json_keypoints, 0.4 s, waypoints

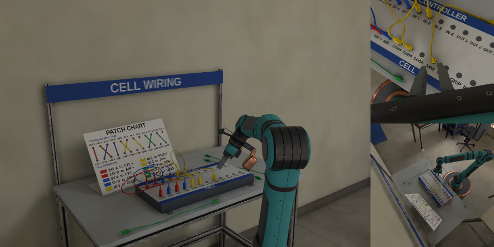R 456 -138 123, 41 32 -85, 63 -77 1, 23. Camera -680 878 694, 79 -57 -24, -59 -81 -2
{"arm": {"points": [406.2, -176.2, 225.0, 442.3, -121.0, 122.5, 469.4, -154.1, 123.1]}}

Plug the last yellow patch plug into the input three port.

{"arm": {"points": [457.6, -171.7, 257.4, 451.2, -142.2, 139.3, 489.9, -160.5, 140.4]}}
